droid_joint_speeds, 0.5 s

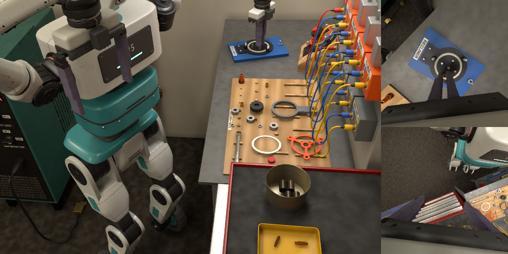R joints 159 42 -115 94 -39 111 -130, 330 -230 450, 0 0 -100, 0 100 0, 128. L joints 70 117 -91 82 102 -72 -38, 154 713 57, 0 0 -100, 3 100 0, 12. Torso joints 388. Base. Camera 944 -629 954, -51 55 -66, 77 63 -7

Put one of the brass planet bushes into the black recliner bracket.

[0.00, 0.00, 0.00, 0.00, 0.00, 0.00, 0.00, 0.00, 0.00, -0.02, -0.07, -0.02, 0.01, 0.07, -0.01, 1.00, 0.000, 0.000, 0.000, 0.000]
